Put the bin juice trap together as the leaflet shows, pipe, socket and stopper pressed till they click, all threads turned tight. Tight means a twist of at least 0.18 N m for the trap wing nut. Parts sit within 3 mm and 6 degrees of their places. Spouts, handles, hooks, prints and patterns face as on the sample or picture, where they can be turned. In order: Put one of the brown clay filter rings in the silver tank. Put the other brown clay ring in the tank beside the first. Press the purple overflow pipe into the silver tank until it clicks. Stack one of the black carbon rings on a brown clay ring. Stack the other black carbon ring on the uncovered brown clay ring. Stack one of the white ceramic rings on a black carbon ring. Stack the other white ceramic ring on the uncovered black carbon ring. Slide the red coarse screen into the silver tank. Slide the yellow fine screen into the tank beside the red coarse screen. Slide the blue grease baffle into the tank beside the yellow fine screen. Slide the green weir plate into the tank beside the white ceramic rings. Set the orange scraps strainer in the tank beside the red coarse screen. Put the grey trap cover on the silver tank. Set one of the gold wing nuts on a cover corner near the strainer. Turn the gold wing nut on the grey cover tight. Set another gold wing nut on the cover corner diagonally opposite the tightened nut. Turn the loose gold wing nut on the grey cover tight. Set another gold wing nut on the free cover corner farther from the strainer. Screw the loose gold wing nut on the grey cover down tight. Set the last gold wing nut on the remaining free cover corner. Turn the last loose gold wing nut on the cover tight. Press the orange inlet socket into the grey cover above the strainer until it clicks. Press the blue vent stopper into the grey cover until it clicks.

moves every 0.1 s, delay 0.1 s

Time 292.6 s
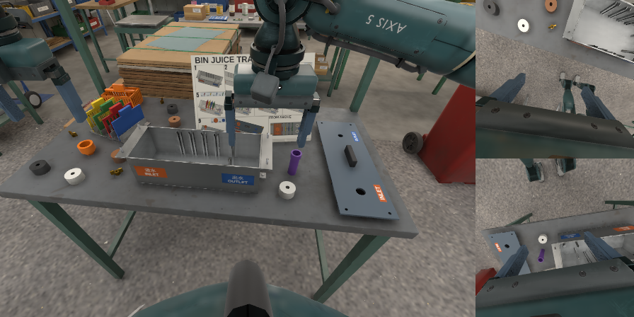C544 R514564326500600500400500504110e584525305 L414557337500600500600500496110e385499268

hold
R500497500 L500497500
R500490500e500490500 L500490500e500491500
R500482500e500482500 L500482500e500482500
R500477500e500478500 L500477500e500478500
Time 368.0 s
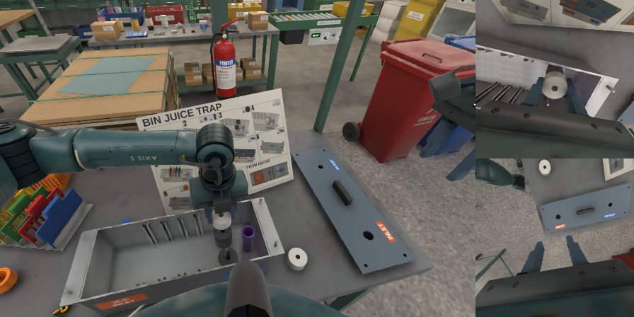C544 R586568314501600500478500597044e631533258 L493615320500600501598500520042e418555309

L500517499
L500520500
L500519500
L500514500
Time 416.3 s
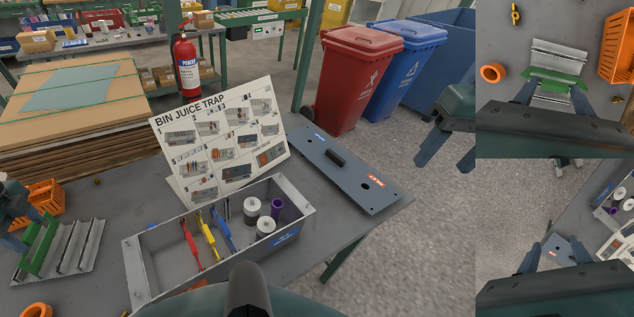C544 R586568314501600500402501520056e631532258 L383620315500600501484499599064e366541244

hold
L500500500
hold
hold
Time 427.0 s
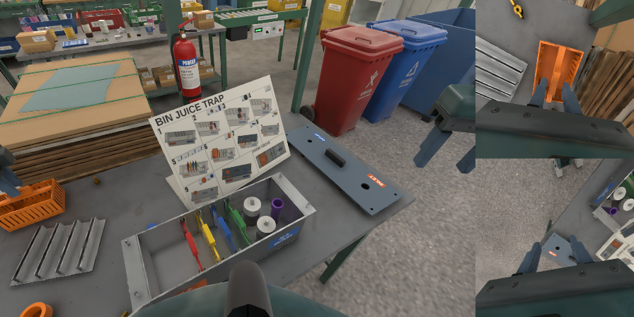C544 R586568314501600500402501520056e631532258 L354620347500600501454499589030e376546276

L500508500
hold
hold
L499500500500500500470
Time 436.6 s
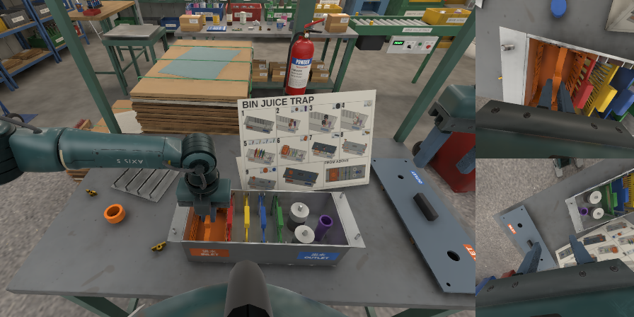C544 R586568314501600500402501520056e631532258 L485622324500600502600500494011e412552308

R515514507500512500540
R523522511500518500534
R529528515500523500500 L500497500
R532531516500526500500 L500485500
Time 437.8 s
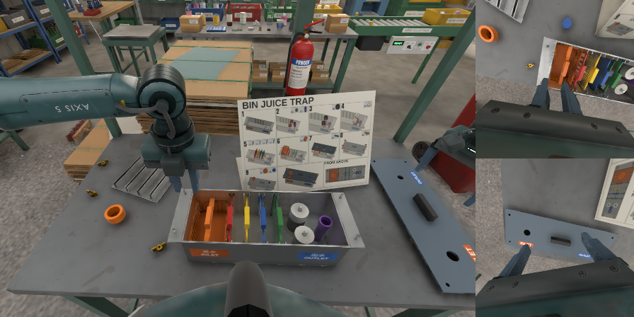C544 R621603331500600499464501593100e631541258 L475588323500600502600500494026e401535303

R529529516501524500500 L468458498
R522522513501519500500 L459467498
R514514508500512499500 L452478498
R507506504500506499500 L448488497
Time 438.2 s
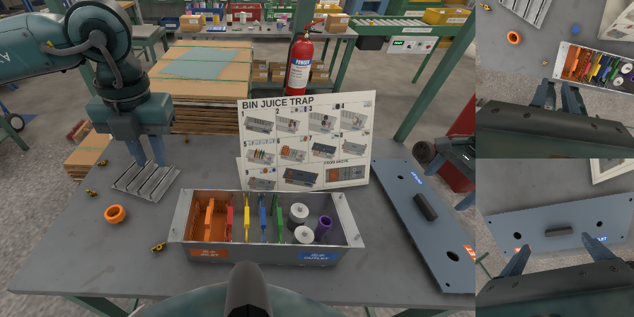C544 R633615337500600499498501600100e628545264 L461570323500600502600500494026e391528294

R502502502 L447496497
R500500501501500500500 L445499497
L447500497
L456500498
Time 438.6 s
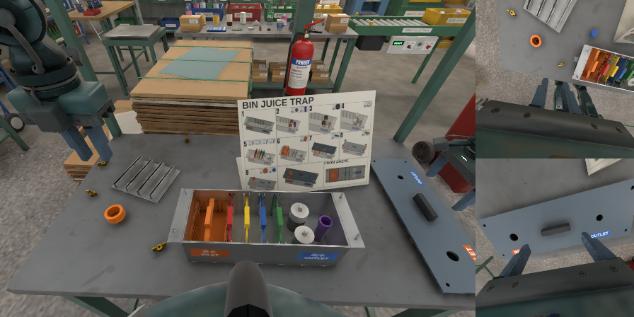C544 R635617339500600499504501600100e628546266 L438567322500600502600500494026e378531278

L468500499
L483500500
hold
hold
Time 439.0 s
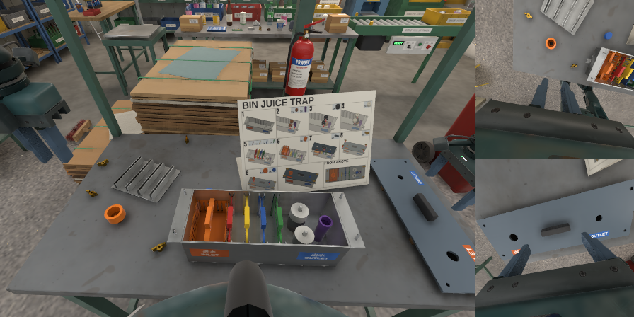C544 R635617339500600499504501600100e628546266 L423567322500600502600500494026e372534268

hold
hold
hold
hold
R500514500 L500500500
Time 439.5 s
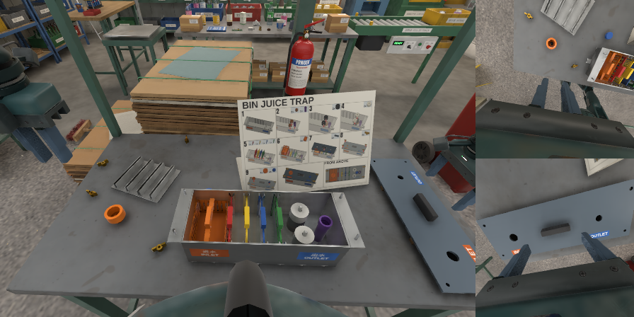C544 R635617339500600499503501600100e628546266 L423567322499600502600501494026e372534268

R500529501
R500540501
R500542501
R500534500
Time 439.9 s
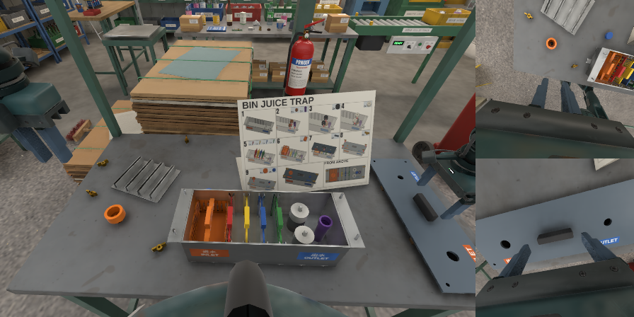C544 R635630339500600499504501600100e626549268 L423567322499600502600501494026e372534268

R500522500
R500510500
R500503500
hold
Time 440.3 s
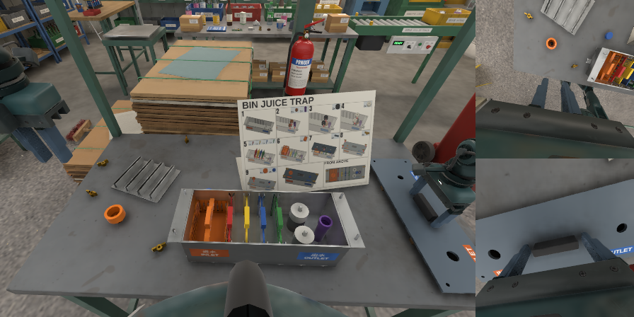C544 R635638339500600499503501600100e624554271 L423567322499600502600501494026e372534268

R500500500500500500469
hold
hold
hold
hold
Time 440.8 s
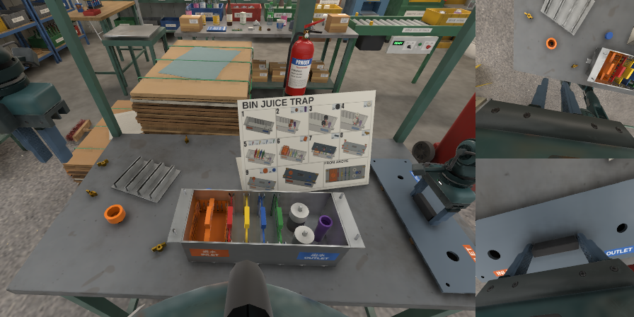C544 R635638339500600499503501600081e624554271 L423567322499600502600501494026e372534268

hold
hold
hold
R498485499500501500500e505489496
R495468499500502500500 Le500498499
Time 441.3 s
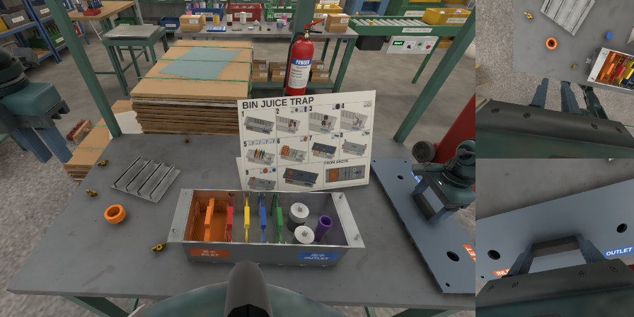C544 R635638339500600499503501600080e624554271 L423567322499600502600501494026e372534268

R488454499500505500500
R481447497500508500500
R476447495500510500500
R474449494501512501500
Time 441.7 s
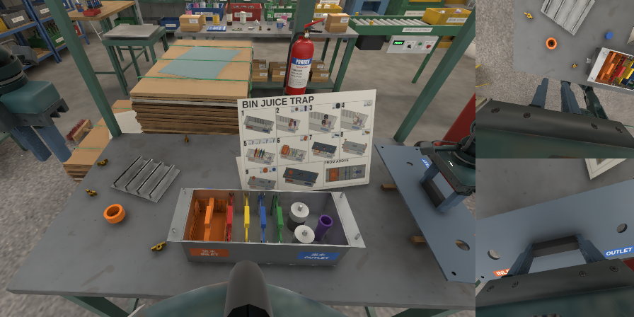C544 R629618338501600499513501599080e628545266 L423566322499600502600501494026e372533268

R468457488500514501500
R462464483500516500500
R457477477500517500500
R454487474500518500500
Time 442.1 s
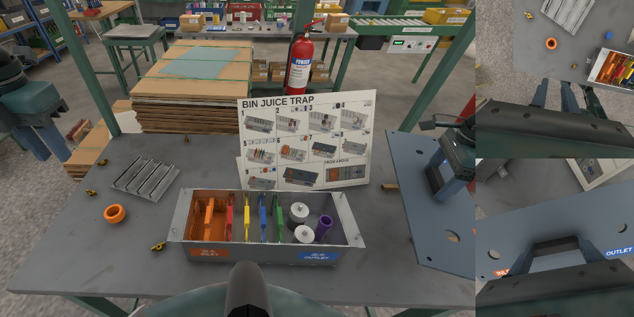C544 R617602333500600499532501595080e631540260 L423566322499600502600501494026e372533268

R453494471500518500500
R452497471500519501500
R450499474499519501500
R448499477499519501500
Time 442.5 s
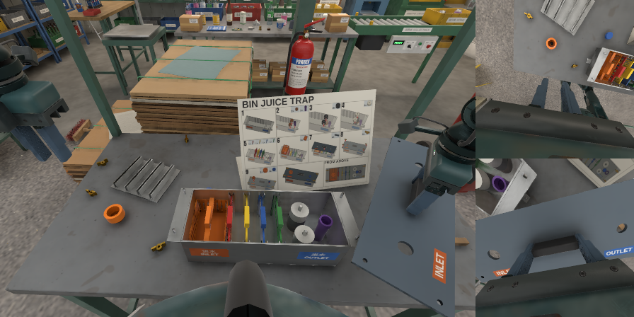C544 R594599319501600500561500579080e632540255 L423566322499600502600501494026e372533268

R446499484500519501500e493499521
R446499491500520500500e488498531
R444498499500519500500e482498540
R444499505500518501500e476499545
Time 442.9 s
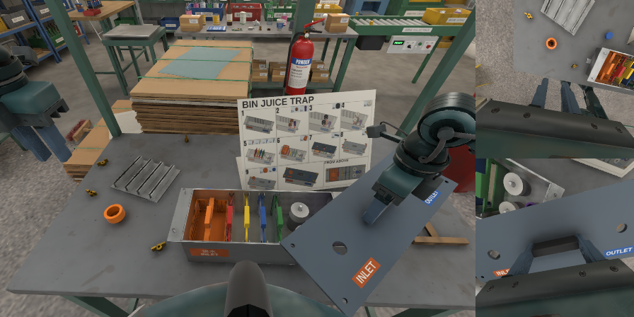C544 R571599314501600500583499556080e629540263 L423566322499600502600501494026e372533268

R444499508500519501500e471499546
R445499509500519501500e466500545
R445500508500518501500e463501542
R445503506500518501500e459502539
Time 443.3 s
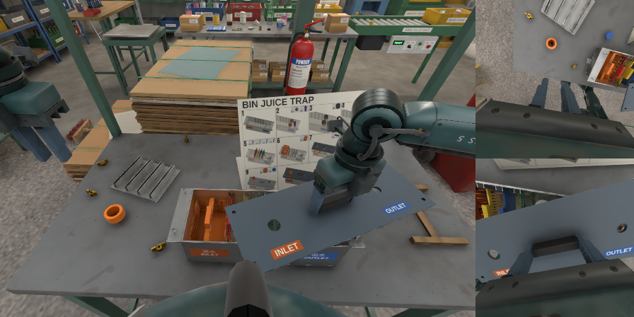C544 R548599317501600500595499530080e617540283 L423566322499600502600501494026e372533268

R446508503500519500500
R450512500500518500500
R460512497500514501500
R473509496500509501500
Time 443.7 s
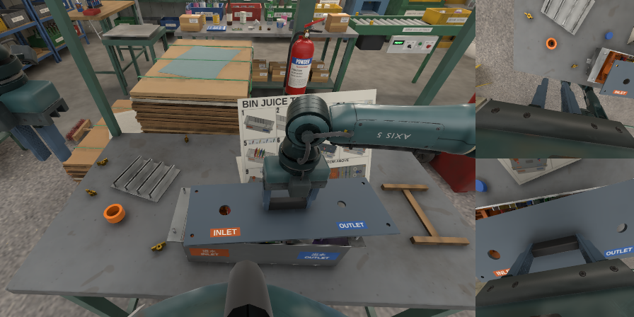C544 R525604318501600499600499503080e599541298 L423566322499600502600501494026e373532268

R487505497
hold
hold
R500498500
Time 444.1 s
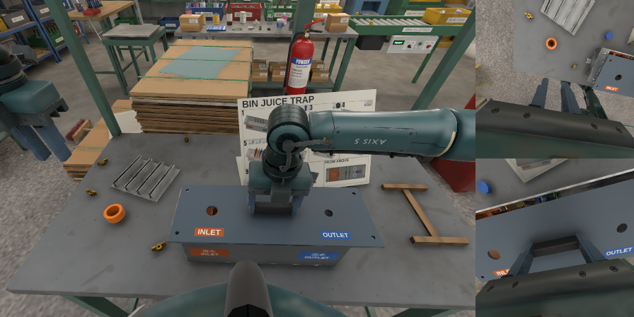C544 R520606317500600499600500497080e593544302 L423566322499600502600501494026e372532268

hold
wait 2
R496500505500501500500
R492501509501501500500
R491502510
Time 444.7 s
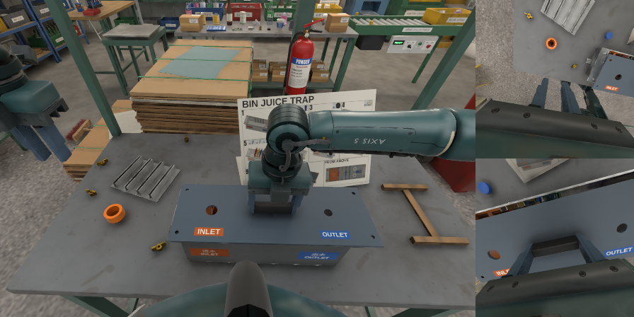C544 R520606318500600499600500497080e592544302 L423566322499600502600501494026e372533268

R492503508
R496505504
R499506501
R500506500
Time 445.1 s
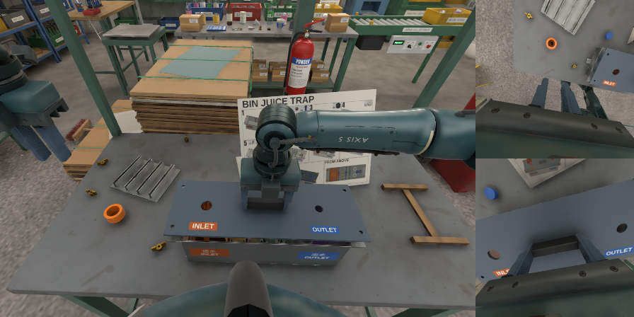C544 R517608322500600500600500496080e589545304 L423566322499600502600501494026e372533268

R500506500
R500508499
R500508499
R500504500
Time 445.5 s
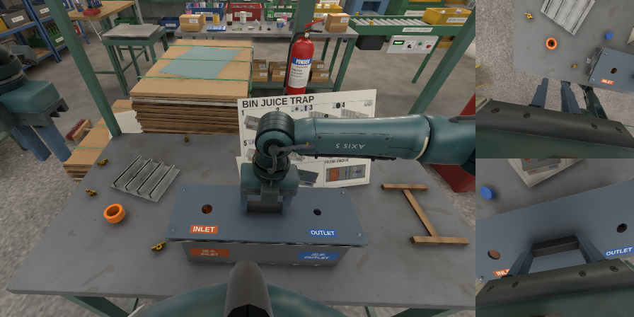C544 R517612322500600500600500496080e589547304 L423566322499600502600501494026e372533268

hold
hold
R500500500501500499516 L504508499500492500512
L508517498500484500500
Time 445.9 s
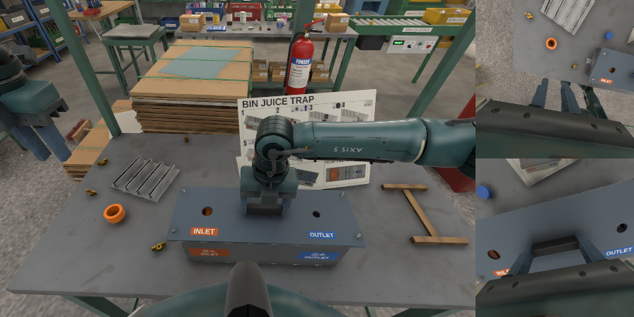C544 R516614322500600500600500496080e589548304 L423566322499600502600501494026e372533268

L512527497500475500500
R501498500 L516534496500467500500
R501486500 L519538496500462500500e502506506
R503471500 L520540496501460500500e503504507
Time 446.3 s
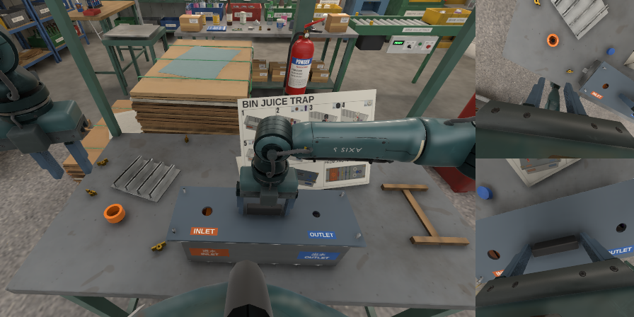C544 R517613322501600501600499496096e588548304 L428577320499600501595500530038e373535269

R510459498 L520541495501460500500
R518452497499500500500 L520540495501460500500
R524451497 L520540495500460500500
R527453497e523473486 L520541496500459499500
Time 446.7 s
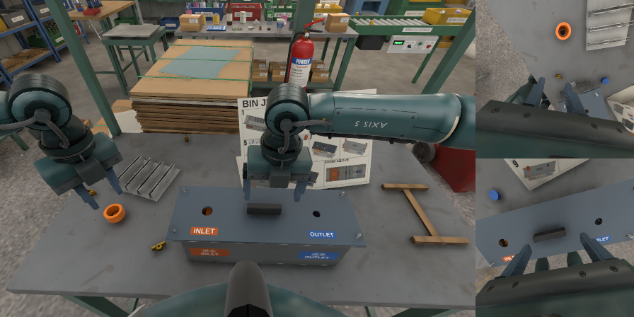C544 R520599321501600501600499496096e593539302 L436592319499600502568499574038e375538274

R528454497e523474484 L519541496501459499500
R530455496e524480482 L519540495501460500500
R536463495 L518538495500462500500
R543471496 L517534496500465500500
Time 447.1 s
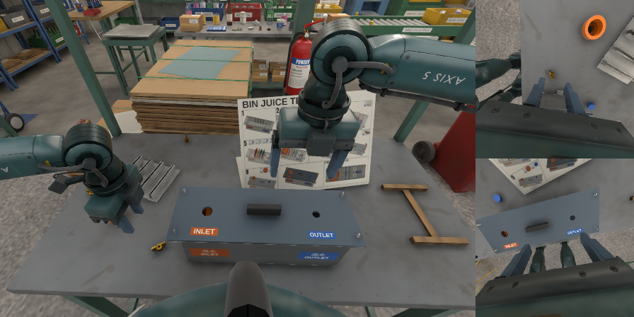C544 R533577320501600500600499496096e604530295 L446613316500600502506498600038e379545281

R549482495 L513526497501474500500
R553491494 L508516498501483500500
R554497494 L504508499500491500500
R554500494
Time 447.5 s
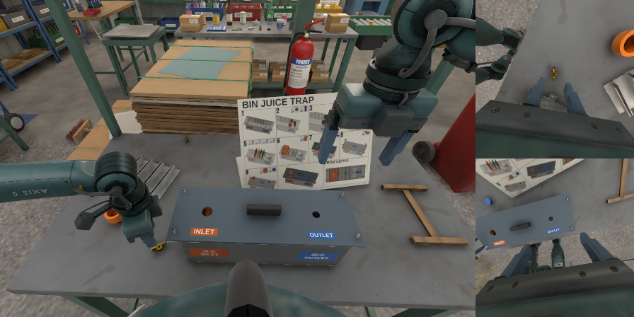C544 R554568317501600500600499496096e618529281 L451625315500600502467498594038e383551285

R554501494
R552500494
R543500495
R532500497
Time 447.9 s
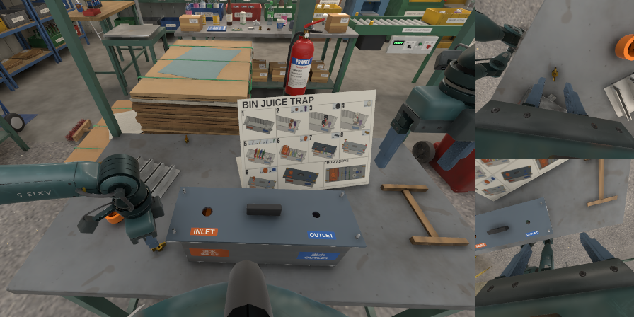C544 R577568315501600500600499496096e629533264 L452626315500600501464499593038e384551286

R517500499
R505500500
R500500500
hold
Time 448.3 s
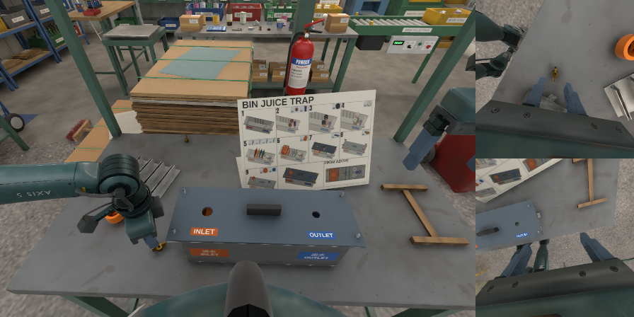C544 R586568314501600500600499496096e631534258 L452626315500600501464499593038e384551286

hold
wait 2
L500500501500504499500
L500500501500508499500
hold
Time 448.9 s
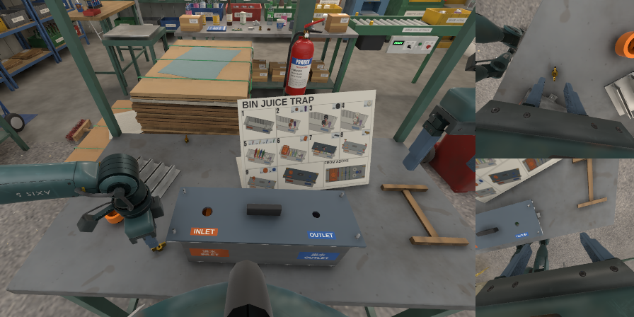C544 R586568314501600500600499496096e631534258 L452626315501600501468499595038e384551286

L500500500500502500500
hold
hold
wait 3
L501510500
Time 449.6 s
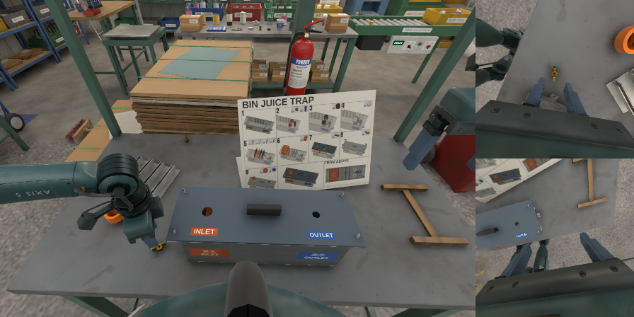C544 R586568314501600500600499496096e631534258 L452626315501600501471499596038e384551286

L501522499500499500500
L501530499
L500532500501499500500
L500526500
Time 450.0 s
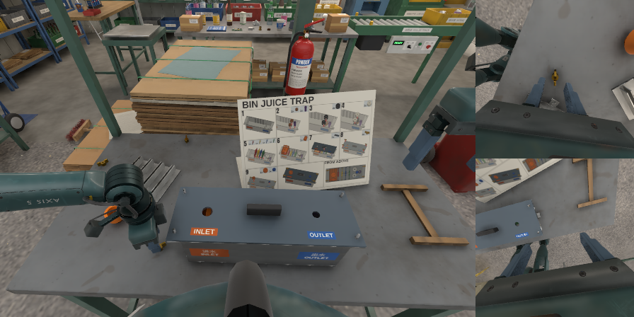C544 R586568314501600500600499496096e631534258 L452634315501600501471499596038e385555286

L500516500
L500507500500500500500
L500502500
hold
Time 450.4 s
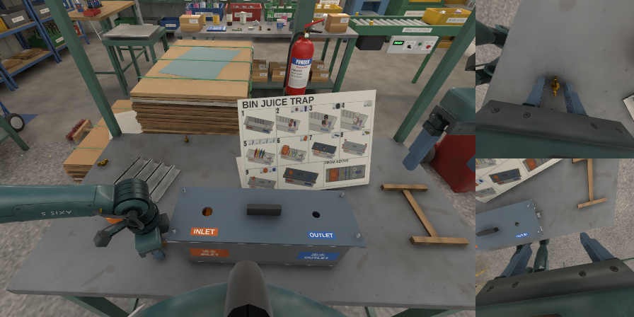C544 R586568314501600500600499496096e631534258 L452642315501600502470499595038e386559287

L500500500500500500469
hold
hold
hold
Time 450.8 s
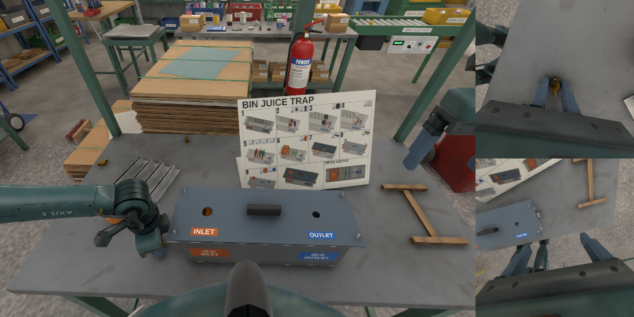C544 R586568314501600500600499496096e631534258 L452642315501600502470499595020e386559287

hold
hold
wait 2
L500485500
L500469500
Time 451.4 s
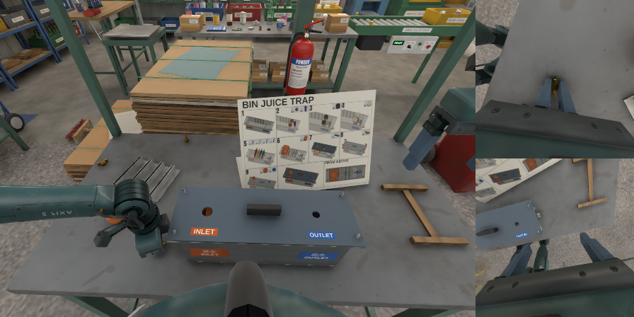C544 R586568314501600500600499496096e631534258 L452642315501600502470499595014e386559287

L500456500
L500449500
L500446500e494476498
L501447500e497476500
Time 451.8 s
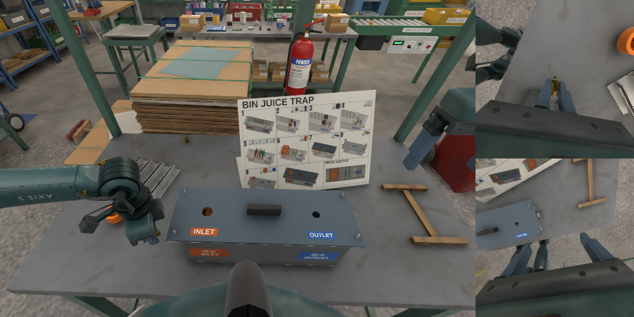C544 R586568314501600500600499496096e631534258 L452624315501600502470498595014e383552285

L507450498500503500500
L514458494500507500500
L525477491499513501500
L533495489499516501500
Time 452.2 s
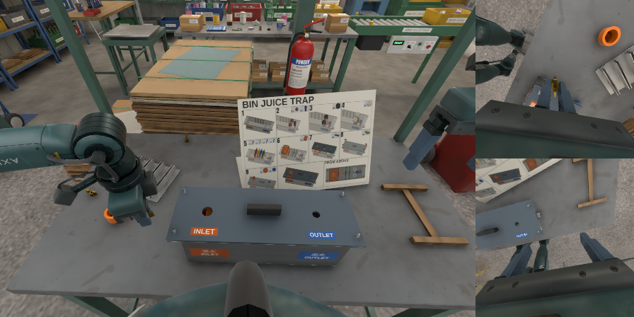C544 R586567314501600500600499496096e631534258 L455602313501600503475498597014e383543286

L531506490500515500500
L522510493500511499500
L511507496500506499500
hold
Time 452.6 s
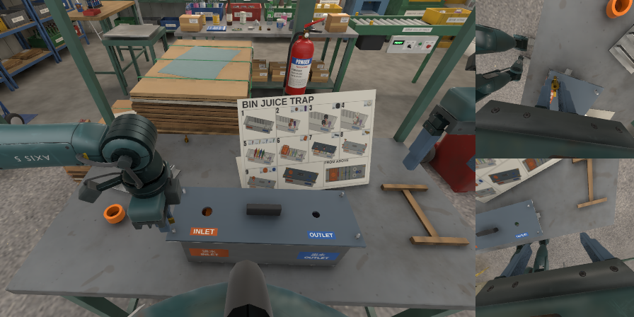C544 R586568314501600500600499496096e631534258 L467603309500600502496498600014e392544295

hold
L500500500
hold
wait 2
L500507504
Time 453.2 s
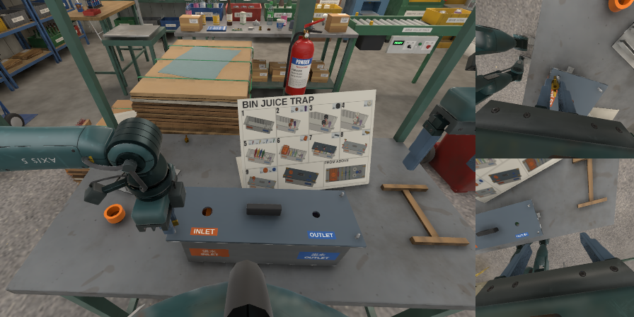C544 R586568314501600500600499496096e631534258 L468604309501600502497498600014e392544296

L500513507
L500513506
L501509503
L501508500
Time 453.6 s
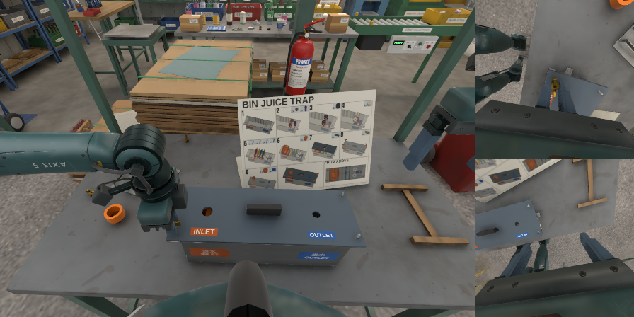C544 R586568314501600500600499496096e631534258 L468608311501600502497498600014e393546296

L500508499e499500500
hold
L500501501
hold
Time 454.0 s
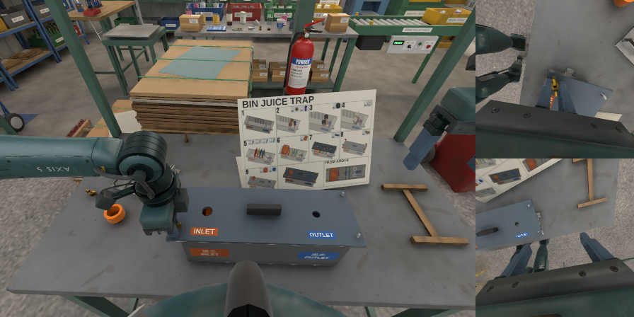C544 R586567314501600500600499496096e631534258 L468611311501600502498498600014e393547296

hold
L500503500
L500506500499503500500
L500505500499519500500
